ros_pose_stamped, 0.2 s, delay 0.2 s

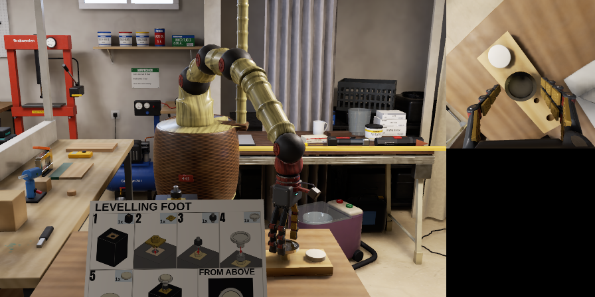R 708 425 80, -2 0 -100, 92 -39 -1, 96. Camera 1952 456 666, -96 -16 -25, -17 99 0
pose: {position: {x: 0.7080, y: 0.4245, z: 0.0802}, orientation: {x: -0.834, y: -0.552, z: 0.007, w: 0.004}}
gripper: {position: 0.0962}

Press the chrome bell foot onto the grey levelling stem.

pose: {position: {x: 0.7085, y: 0.4249, z: 0.0711}, orientation: {x: -0.833, y: -0.553, z: 0.004, w: 0.004}}
